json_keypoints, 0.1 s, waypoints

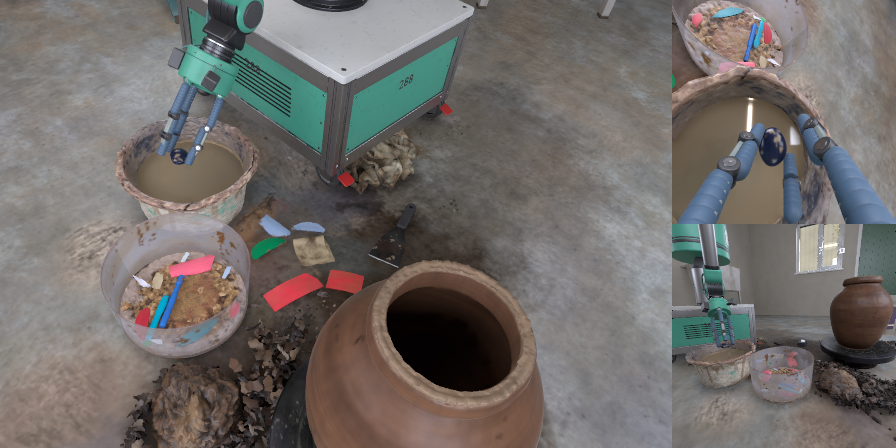R 87 -516 174, 8 -64 -77, 6 -77 64, 49. Camera 793 -916 855, -39 54 -74, 73 67 10
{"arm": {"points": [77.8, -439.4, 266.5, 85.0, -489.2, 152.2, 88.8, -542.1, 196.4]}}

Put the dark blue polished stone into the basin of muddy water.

{"arm": {"points": [70.4, -435.3, 264.0, 75.6, -487.7, 152.6, 79.4, -531.3, 187.3]}}
